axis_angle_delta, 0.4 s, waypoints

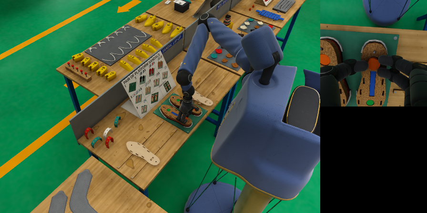R 439 -197 49, -1 0 -100, 17 99 0, 19, tips 0 -23 158, 15 19 160, -15 19 160. Base. Camera 52 930 1484, 30 -59 -74, -89 -46 0

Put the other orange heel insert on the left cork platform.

position: 0.1 0.0 -0.2; gripper: 0.5; thumb: 0.0 0.9 -0.5; index: 0.0 -0.8 -0.4; middle: 0.0 -0.8 -0.4
base: -0.1 0.0 0.0
